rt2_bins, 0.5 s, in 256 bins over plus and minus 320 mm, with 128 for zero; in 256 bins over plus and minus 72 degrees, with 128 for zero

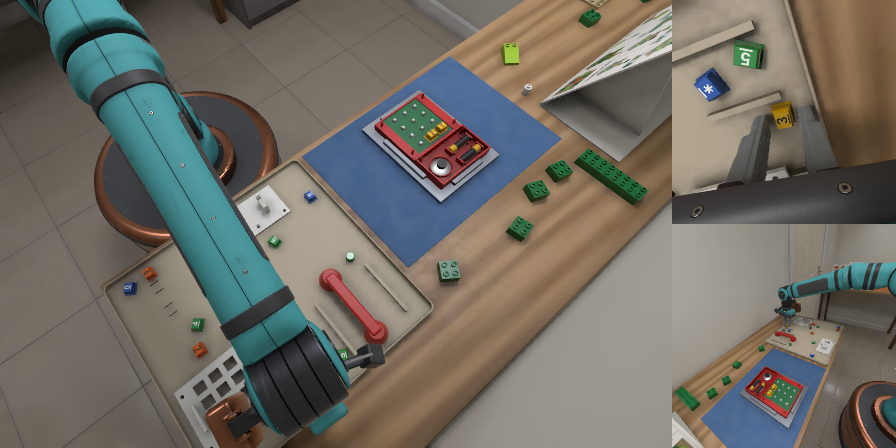R 791 -285 24, 0 0 -100, 93 -36 0, 27. Camera 846 -274 646, -27 33 -91, 81 59 -3

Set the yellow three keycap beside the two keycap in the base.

0 128 128 128 128 128 128 255
